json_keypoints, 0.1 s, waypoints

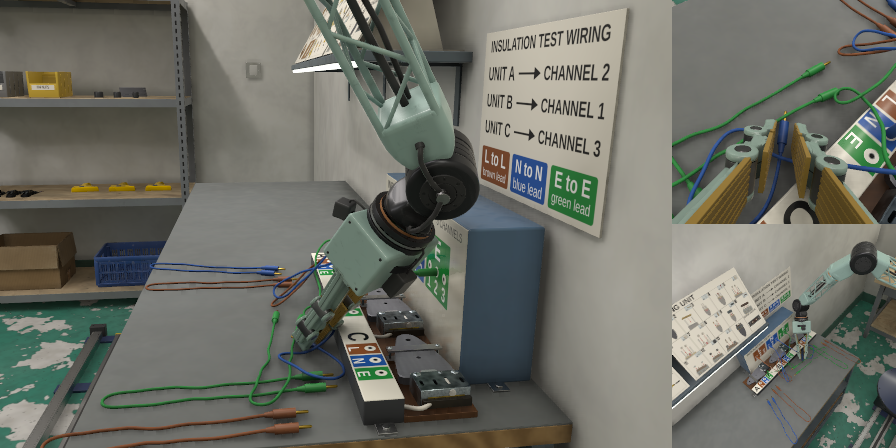R 705 564 30, -40 47 -79, 76 65 0, 20. Base. Camera 618 -262 404, 14 96 -24, 99 -14 1
{"arm": {"points": [752.7, 507.7, 124.1, 689.5, 551.0, 29.6, 720.0, 577.0, 29.6]}, "base": [0.0, 0.0, 0.000]}

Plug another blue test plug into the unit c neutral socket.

{"arm": {"points": [752.7, 507.1, 121.5, 693.3, 553.6, 27.0, 716.2, 573.1, 27.0]}, "base": [0.0, 0.0, -0.001]}
